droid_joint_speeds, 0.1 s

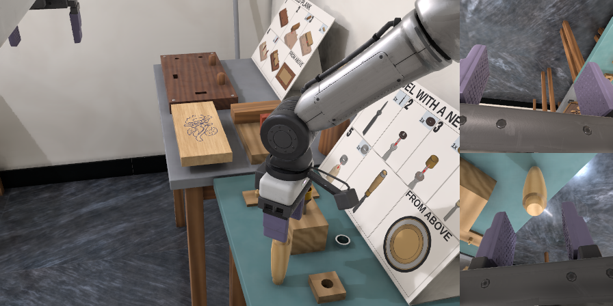R joints -25 75 -41 115 33 -45 3, 154 -432 147, 0 0 -100, -76 64 0, 52. L joints 60 6 -75 95 61 -103 82, 443 -70 387, 0 0 -100, 0 -100 0, 94. Torso joints 625. Camera -376 -237 623, 83 -17 -53, -19 -98 0

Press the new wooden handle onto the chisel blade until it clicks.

[0.00, -0.01, 0.00, 0.00, -0.01, -0.01, 0.00, 0.45, 0.00, 0.00, 0.00, 0.00, 0.00, 0.00, 0.00, 0.00, 0.000]
